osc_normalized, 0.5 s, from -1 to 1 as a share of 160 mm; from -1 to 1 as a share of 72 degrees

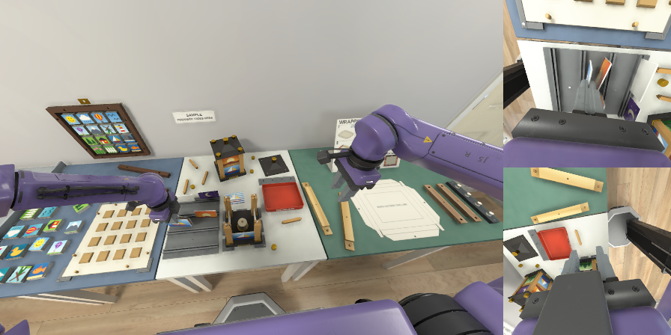R 370 -290 302, 0 0 -100, -100 -1 0, 34. L 442 250 98, 0 0 -100, 99 -13 0, 2. Base. Camera 129 -9 701, 67 -8 -74, -11 -99 0

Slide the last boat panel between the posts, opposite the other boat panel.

[0.000, 0.000, 0.000, 0.000, 0.000, 0.000, 0.28, 0.051, -0.412, 0.433, 0.000, 0.000, -0.602, 1.00, 0.000, 0.000, 0.000]
